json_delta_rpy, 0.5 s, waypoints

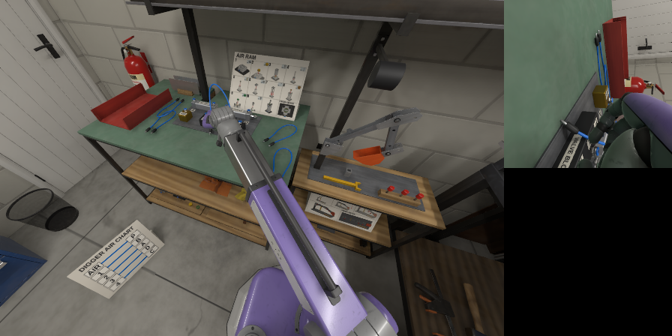R 580 570 910, 67 -1 -74, 0 100 0, 6, tips 17 30 104, 18 66 105, 7 36 86, -9 31 78, -18 32 70. Base. Head 20 50. Camera 28 199 1394, 60 22 -77, 34 -94 0

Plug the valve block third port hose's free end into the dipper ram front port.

{"arm": {"position": {"x": 19.8, "y": 60.6, "z": -15.1}, "rotation": {"roll": 18.3, "pitch": -8.5, "yaw": 2.0}, "grip": 0.09, "thumb": {"thumb_x": 0.0, "thumb_y": -1.5, "thumb_z": 0.0}, "index": {"index_x": 0.0, "index_y": 1.5, "index_z": 0.0}, "middle": {"middle_x": -0.4, "middle_y": 0.3, "middle_z": -0.3}, "ring": {"ring_x": -0.2, "ring_y": 0.0, "ring_z": -1.0}, "little": {"little_x": 0.3, "little_y": 0.2, "little_z": 0.3}}, "base": {"forward": 0.2, "left": -0.3, "turn_left": 0.0}}
